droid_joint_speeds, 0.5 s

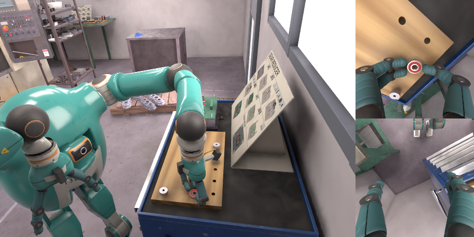R joints 110 68 -55 122 114 -103 -6, 367 -149 1073, 0 0 -100, 0 100 0, 126, tips 0 -75 146, 12 74 147, -12 74 147. L joints 116 48 -83 78 -76 88 23, 562 103 983, 0 0 -100, 85 -53 0, 28, tips 0 23 129, 12 -22 130, -12 -22 131. Torso joints 436. Base. Camera 842 -281 1534, -54 66 -52, 80 59 -8

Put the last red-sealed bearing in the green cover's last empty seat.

[0.00, 0.00, 0.00, 0.00, 0.00, 0.00, 0.00, 0.00, 0.000, 0.000, 0.000, 0.000, 0.000, 0.000, 0.000, 0.000, 0.000, 0.00, 0.00, 0.00, 0.00, 0.00, 0.00, 0.00, 0.82, 0.000, 0.000, -0.001, 0.000, 0.003, -0.001, 0.000, 0.003, -0.001, 0.000, 0.000, 0.000, 0.000]
